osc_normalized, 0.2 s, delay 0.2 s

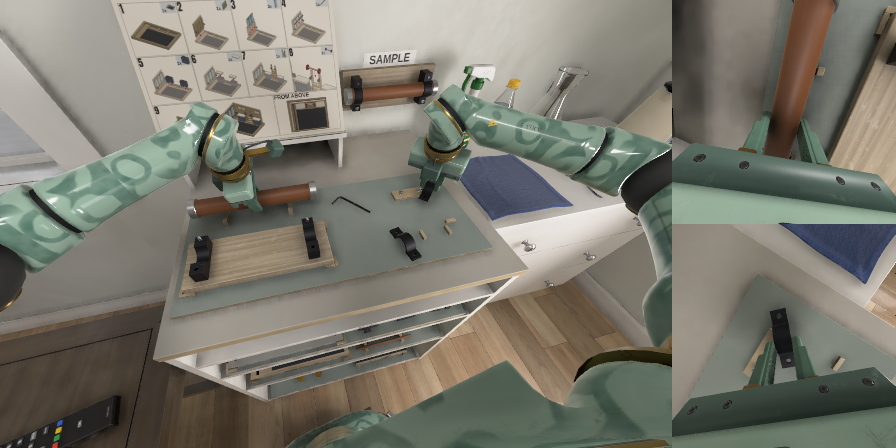R 524 -405 58, 20 -27 -94, -79 -61 1, 23. L 619 7 58, 31 -13 -94, -94 11 -33, 37. Base. Head -20 49. Camera 172 -27 444, 61 -22 -76, -34 -94 0

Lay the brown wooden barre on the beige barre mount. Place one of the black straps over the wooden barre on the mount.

[-0.086, 0.202, 0.101, -0.002, 0.010, 0.219, 1.00, -0.262, 0.032, 0.029, -0.006, 0.025, 0.001, 0.98, 0.000, 0.000, 0.000, 0.000, 0.000]
